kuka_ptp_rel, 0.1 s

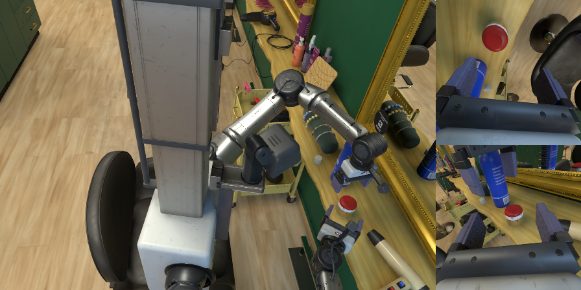R joints 84 26 -90 119 -5 -27 -91, 478 114 137, 42 91 0, 91 -42 0, 82. L joints -50 138 62 102 118 -85 -16, 504 232 166, 0 0 -100, -92 -39 0, 94. Torso joints 247. Base. Camera 116 -496 1008, -6 70 -71, 99 13 5

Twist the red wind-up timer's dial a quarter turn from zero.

L: PTP_REL {A1 0.10, A2 0.12, A3 0.08, A4 -0.04, A5 0.15, A6 -0.10, A7 0.09}
